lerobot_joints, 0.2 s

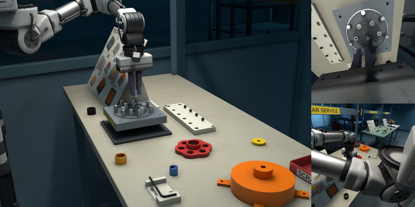R joints -36 107 90 129 -103 -80 -1, 566 -182 122, 0 0 -100, -100 2 0, 11. Torso joints 671. Base. Camera 176 -1305 490, 36 87 -33, 92 -39 -3
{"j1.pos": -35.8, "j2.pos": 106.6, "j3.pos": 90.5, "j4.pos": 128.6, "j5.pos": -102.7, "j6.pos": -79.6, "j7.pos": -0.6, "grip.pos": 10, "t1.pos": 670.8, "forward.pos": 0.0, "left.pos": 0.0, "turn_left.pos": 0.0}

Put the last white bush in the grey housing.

{"j1.pos": -35.5, "j2.pos": 105.5, "j3.pos": 92.3, "j4.pos": 129.2, "j5.pos": -100.6, "j6.pos": -78.6, "j7.pos": -1.4, "grip.pos": 6, "t1.pos": 670.8, "forward.pos": -0.1, "left.pos": -0.1, "turn_left.pos": 0.0}
